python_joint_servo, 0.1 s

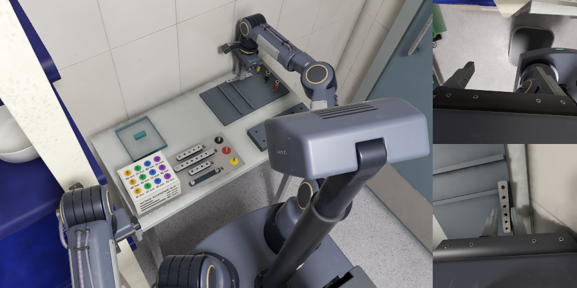R joints 28 66 48 40 -58 83 -85, 655 -349 901, 4 9 -99, 100 -6 4, 22. L joints -34 -36 -17 120 -29 101 16, 191 311 1124, 0 0 -100, 0 -100 0, 110. Torso joints 516. Base. Camera -126 276 1944, 45 -31 -84, -52 -85 4
right.servo_j([0.485, 1.154, 0.843, 0.697, -1.012, 1.456, -1.478])
right.gripper.move(0.022)
left.servo_j([-0.585, -0.623, -0.289, 2.087, -0.505, 1.765, 0.286])
left.gripper.move(0.110)
torso.move(0.516)
base.move(0.000, 0.000, 0.000)

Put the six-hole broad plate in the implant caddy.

right.servo_j([0.500, 1.176, 0.875, 0.707, -1.049, 1.445, -1.467])
